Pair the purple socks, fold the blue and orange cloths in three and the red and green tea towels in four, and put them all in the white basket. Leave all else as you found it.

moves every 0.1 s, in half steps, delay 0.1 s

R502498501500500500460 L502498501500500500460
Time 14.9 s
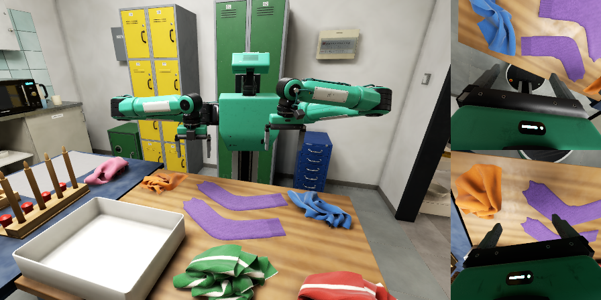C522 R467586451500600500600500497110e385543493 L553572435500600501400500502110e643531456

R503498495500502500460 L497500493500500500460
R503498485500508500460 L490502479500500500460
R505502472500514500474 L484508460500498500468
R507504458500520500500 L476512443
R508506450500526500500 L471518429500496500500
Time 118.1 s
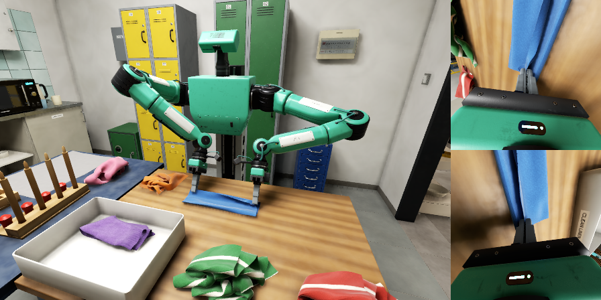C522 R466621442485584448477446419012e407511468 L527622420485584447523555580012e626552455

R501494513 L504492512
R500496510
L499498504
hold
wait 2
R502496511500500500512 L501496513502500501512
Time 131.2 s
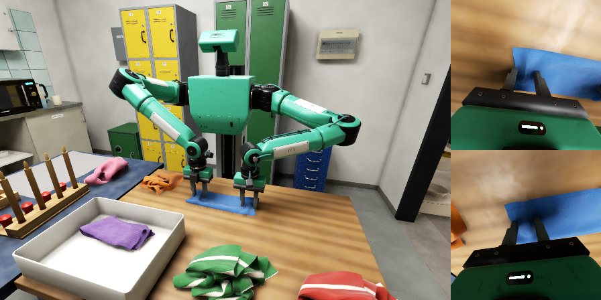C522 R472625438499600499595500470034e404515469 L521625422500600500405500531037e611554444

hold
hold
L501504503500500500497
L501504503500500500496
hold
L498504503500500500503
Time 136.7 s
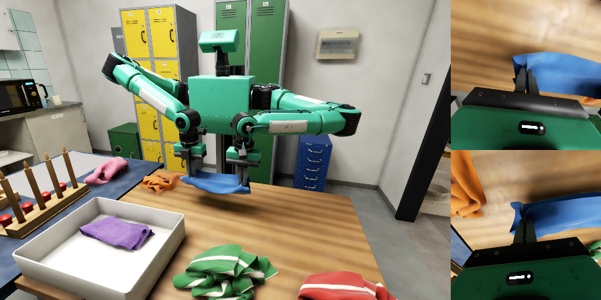C522 R466597431501600499596499471003e396501476 L514597416500600501404500529004e605544439

R469486481 L474486485500498500500
R474488485502498501500 L479488488e475490487
R481492489 L484492491
R486494493499500502500 L487496494
R491498499
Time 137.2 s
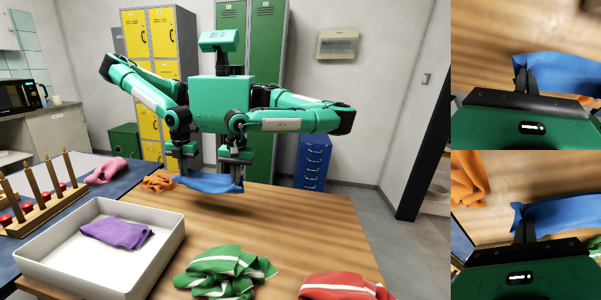C522 R460594427500600500596500472003e392501478 L508594413500600501404499528004e599542435

hold
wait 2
L499498502
R494498501 L497496501
R487496498 L489496498
R477494491 L478494492
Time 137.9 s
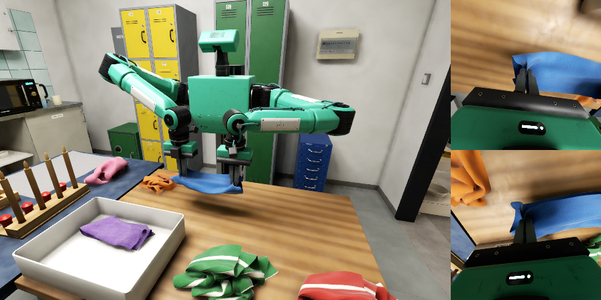C522 R459593426500600499596500472003e392501478 L507594412500600501404499528004e598542435

R466494486 L469492486
R456492482 L459490482
R449490479e480504511 L452490479
R443490477e480506511 L448490476498500499500
R444492476e479510510 L448492474
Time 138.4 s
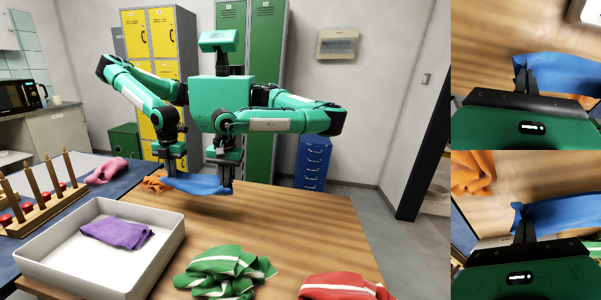C522 R449592421500600499596500472003e387502481 L497592407500600501404500528004e588541431

R444494476e480512508 L448494474
R445494474 L448496474
R445494474 L448496474
R445496474 L449494472
R443496473 L449496472
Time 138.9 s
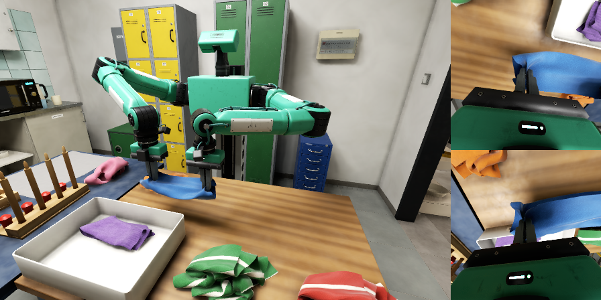C522 R433590413500600500596500472003e381505484 L481591399500600501404500528004e570540427

R443496473 L449498472
R443498473 L449498472
R446500473 L450498470e433494498
R446500473 L450500470e434492501
R446500473 L451500469
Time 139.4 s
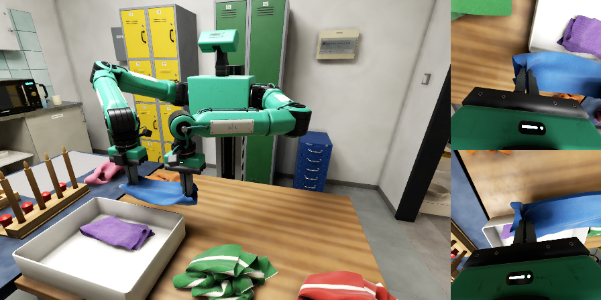C522 R421590406501600500596499472003e378508485 L468591392500600501404500528004e557540426

R444502471 L451502469
R446502470 L451502469
R447504471 L453504470
R447506471e512518486 L453506470
R449512472e513522485 L454512471
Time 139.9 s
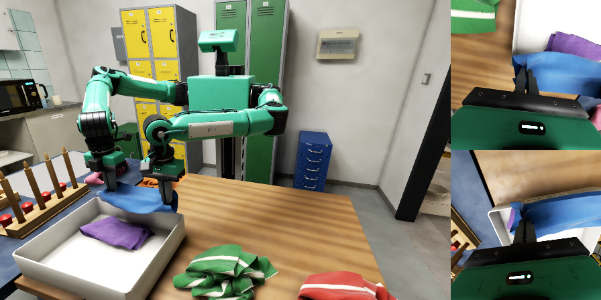C522 R405592397501600500596499472003e377513483 L453592383500600501404500528004e535539428

R457520475 L462522474
R464534482 L470536480
R476548489 L482548488
R487554494 L493554493
R496548499 L501550496
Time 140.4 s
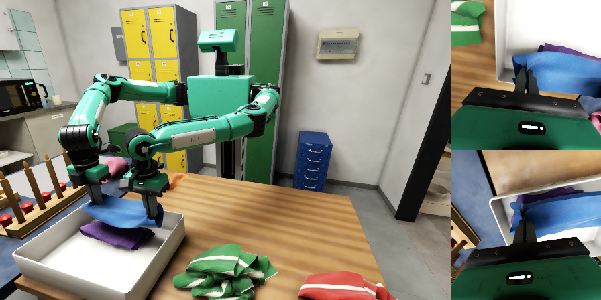C522 R397600392501600500596499472003e378519481 L445601378500600501404500528004e523542431

R499538502 L504540498
R499528502 L504530501
R499520502 L506520502
R499510502 L506510502
hold
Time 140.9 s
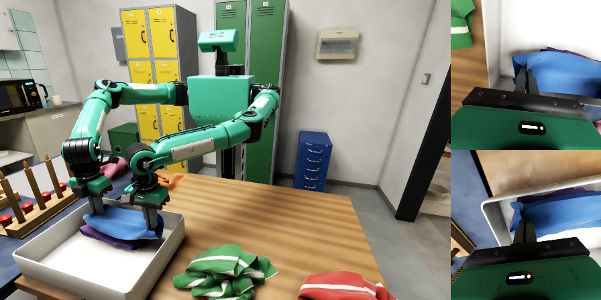C522 R397609392500600500596500472003e379525479 L444610378500600501404500528004e520548433

hold
hold
R502502501 L507504500
R502506501 L506510502
R501512503 L506518502
R502516504 L506524502
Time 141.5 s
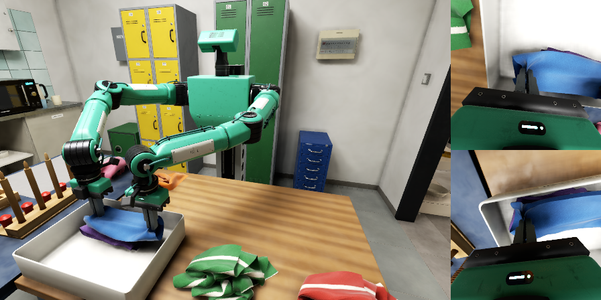C522 R397610391500600500596500472003e379526479 L444611378500600501404500528004e520548433

R502518504 L506528502
R503520502 L508530503
R503518502 L507528505e491508506
R503516502 L505524503e485508507
R503510502 L504516501
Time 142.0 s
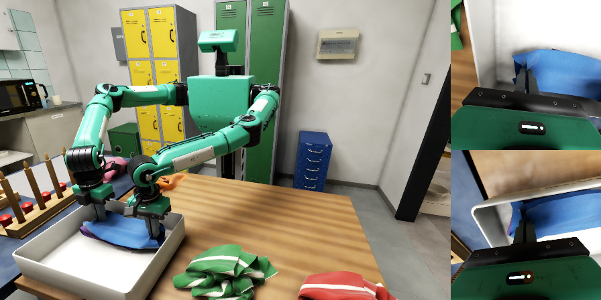C522 R397615392500600500596500472003e379529479 L445619378500600501404500528004e520551434

R503506502 L506512502
R502504504
L505500503
hold
hold
R495498504500500500517 L513498499500500500516
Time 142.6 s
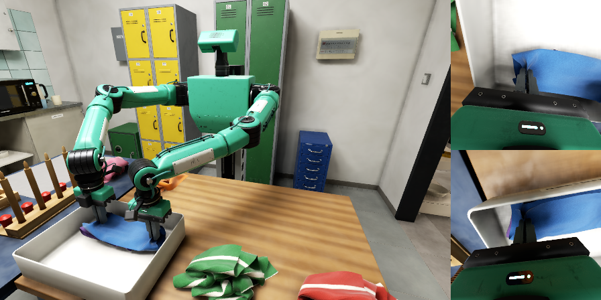C522 R397617392500600500596500472003e380530478 L445621378500600501404500528004e519553434

R488498506 L518498498
L517498497
R501498503
L502498504
hold
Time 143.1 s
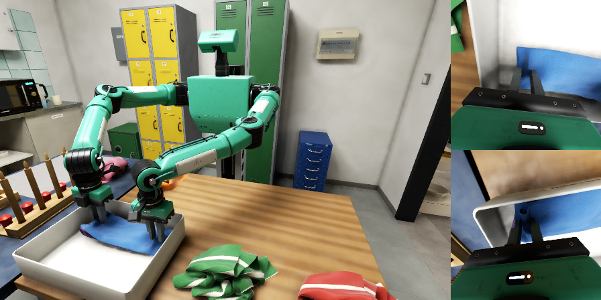C522 R395617392500600500596500472020e378530479 L447621377500600501404500528020e521553433

hold
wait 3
R504496501 L505496503
R506496502
hold
L505498503
